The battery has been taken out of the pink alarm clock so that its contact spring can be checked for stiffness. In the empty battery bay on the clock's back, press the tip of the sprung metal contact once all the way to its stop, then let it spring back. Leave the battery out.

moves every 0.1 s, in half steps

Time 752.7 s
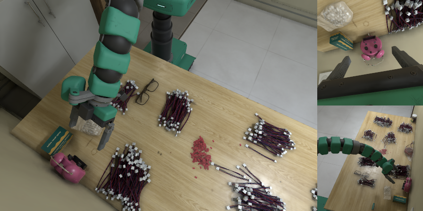C565 R446630284459571443581500442110e483558375

hold
hold
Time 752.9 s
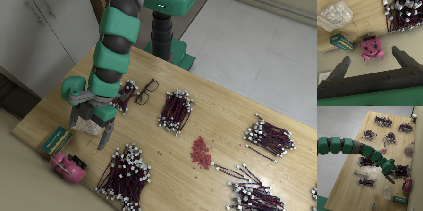C565 R446630284459571443581500442110e483558375

hold
hold
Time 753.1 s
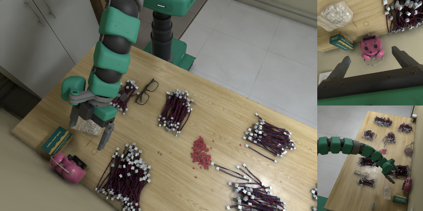C565 R446630284459571443581500442110e483558375

hold
hold
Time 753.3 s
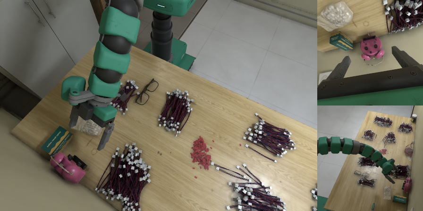C565 R446630284459571443581500442110e483558375

hold
hold
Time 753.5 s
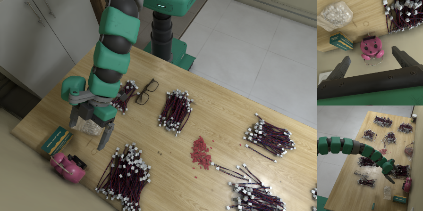C565 R446630284459571443581500442110e483558375

hold
hold
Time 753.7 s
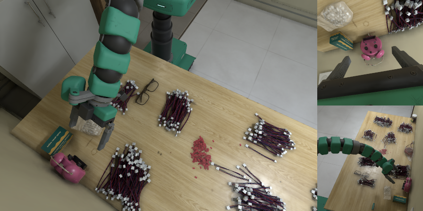C565 R446630284459571443581500442110e483558375

done
